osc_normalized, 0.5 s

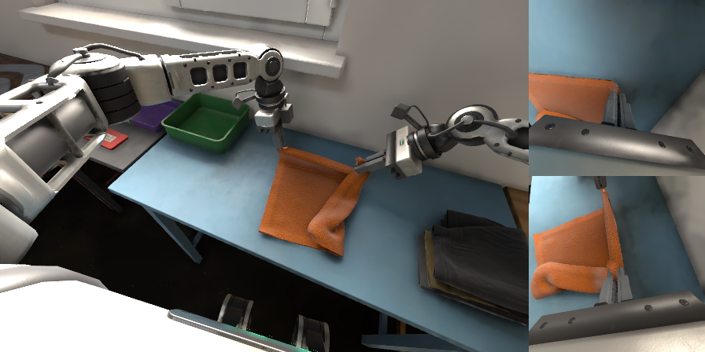R 497 -136 849, 9 61 -79, 99 -15 -1, 5. L 531 80 849, -4 -22 -97, 99 -16 -1, 2. Base. Head 14 52. Camera 113 18 1233, 60 15 -78, 25 -97 0

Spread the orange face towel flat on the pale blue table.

[0.135, -0.020, -0.176, 0.002, -0.005, -0.001, 1.00, 0.137, -0.022, -0.172, 0.015, -0.012, 0.007, 0.95, 0.000, 0.000, 0.000, 0.000, 0.000]
